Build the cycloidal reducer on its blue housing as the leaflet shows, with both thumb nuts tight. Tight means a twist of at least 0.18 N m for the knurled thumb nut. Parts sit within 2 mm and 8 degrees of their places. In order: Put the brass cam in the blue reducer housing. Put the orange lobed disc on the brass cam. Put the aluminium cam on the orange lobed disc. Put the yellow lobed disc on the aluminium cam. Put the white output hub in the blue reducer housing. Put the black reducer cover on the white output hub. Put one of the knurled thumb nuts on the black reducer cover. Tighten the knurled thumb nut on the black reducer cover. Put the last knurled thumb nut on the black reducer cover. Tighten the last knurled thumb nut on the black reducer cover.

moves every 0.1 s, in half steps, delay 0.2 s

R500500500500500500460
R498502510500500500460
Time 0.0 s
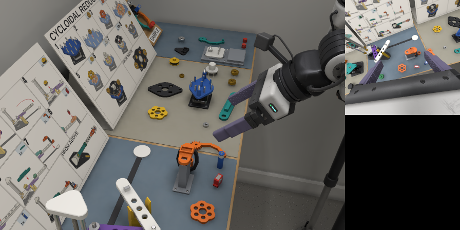C539 R527613389431570520533506594110e626641388

R497506524500502500460
R493512547500504500500
R487516573502506498460
R484522599502508498468
R482526619500510500500
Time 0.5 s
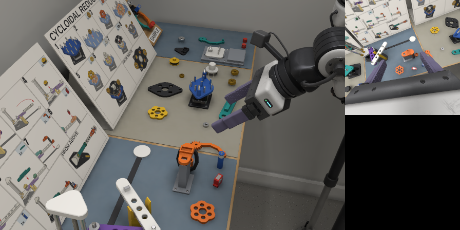C539 R525615398432570522535505593075e625643389

R482530629500512500500
R480528633502514498500
R481530635502516498500
R481530635502516498500
R481530635502518500500
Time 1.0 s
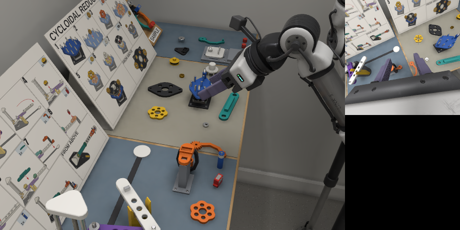C539 R520622431436570530545504589058e616647391

R480528633500518500500
R480528633500518498500
R481528633500518498500
R483532633497518493500
R484532631493518486500
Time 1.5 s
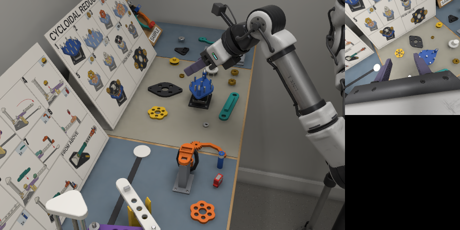C539 R515630466442571539559503581058e598647394

R484536629486516479500
R485544626478514475500e364436556
R489556618477514473500
R491570608476514475500
R493580584480510478500
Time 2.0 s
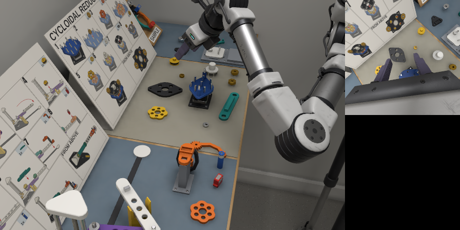C539 R511641499462586535570502572058e566634405

R495584556485508485500
R498572528492504490500
R500550510497502495500
R500526502
R500510500
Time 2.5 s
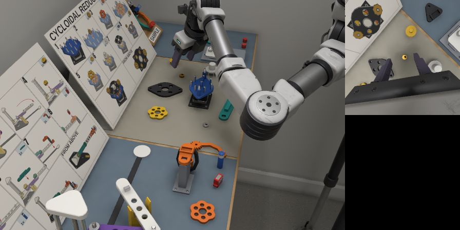C539 R510661512476593526574501567058e555634417

hold
hold
R500500498500500498500
hold
hold
hold
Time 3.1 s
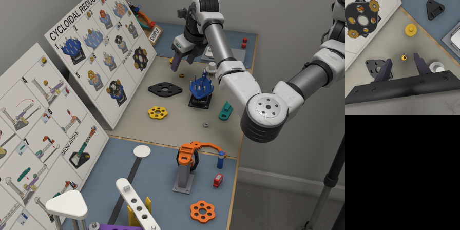C539 R510661512476593526574500567058e555635416

R500506502495500495475
R500514502488502489500
R502524500476502479500
R504528499467500471500
R504528501467500471500e455458552
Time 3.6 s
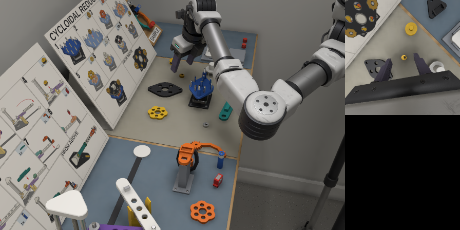C539 R510664512484597518574500567049e551632420

R504530501474500476500e465454544
R502526500486500487500e481470525
R500522500
R500512500
hold
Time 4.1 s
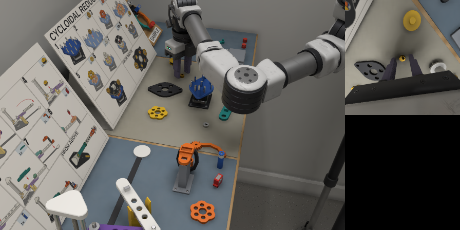C539 R511671512500600500574500567033e544624429

R500502500
hold
R500502500500500500467
hold
hold
hold
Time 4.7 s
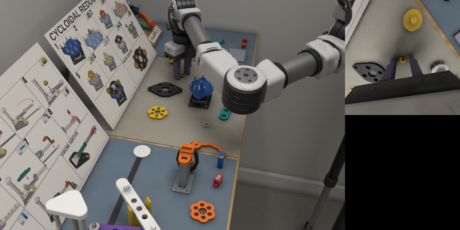C539 R511671512500600500574500567024e544624429

hold
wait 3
R502486500
R502468500
R500440500e496438499
R500420498498506500500
